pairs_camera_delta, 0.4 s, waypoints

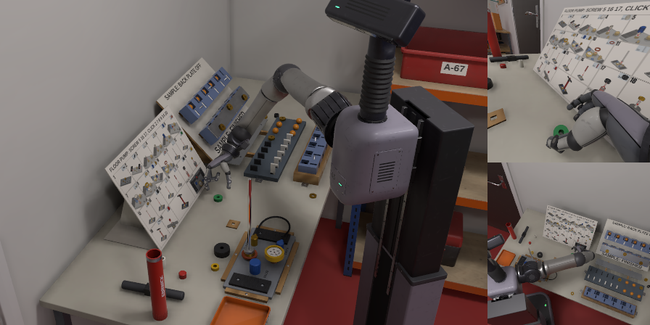R -86 80 1894, 8 99 -11, -99 7 -12, 38, tips 13 4 105, 12 73 105, 5 37 62, -8 34 55. Base. Camera 1126, 0 -85 -53

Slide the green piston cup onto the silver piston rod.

position x=-1 y=+10 z=+11 rotation rx=+0.2 ry=+0.7 rz=+0.5 thumb thumb_x=+0 thumb_y=+0 thumb_z=+0 index index_x=+0 index_y=+0 index_z=+0 middle middle_x=+0 middle_y=+0 middle_z=+0 ring ring_x=+0 ring_y=+0 ring_z=+0 | base forward=+0 left=+0 turn_left=+0.0
